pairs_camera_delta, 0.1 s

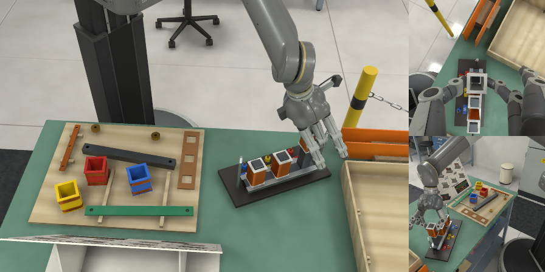R 277 -10 1100, 34 52 79, 36 70 -62, 33, tips 0 -29 175, 30 99 175, 0 27 177, -30 96 176. Base. Camera 1795, 1 -66 -75

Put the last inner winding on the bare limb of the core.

position x=+0 y=+0 z=+1 rotation rx=+0.0 ry=+0.3 rz=+0.4 grip=-15 thumb thumb_x=+0 thumb_y=+28 thumb_z=-11 index index_x=+0 index_y=+0 index_z=+0 middle middle_x=+0 middle_y=-42 middle_z=-20 ring ring_x=+0 ring_y=+0 ring_z=+0 | base forward=+0 left=+0 turn_left=+0.0
